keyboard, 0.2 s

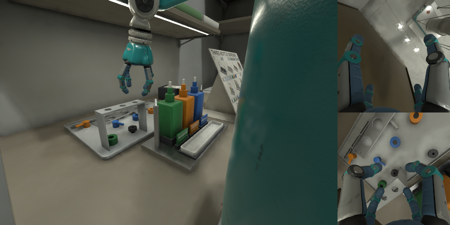R -101 77 427, -19 97 16, 75 25 -61, 59, tips 0 -36 123, 36 0 123, 0 36 123, -36 0 123. L -444 -58 -293, 0 100 0, 51 0 86, 126, tips 0 73 123, 73 0 123, 0 -73 123, -73 0 123. Base. Head -60 20. Camera 220, 0 35 94, 100 0 0

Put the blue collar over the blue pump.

R> a9 f32 w34 q12 l3
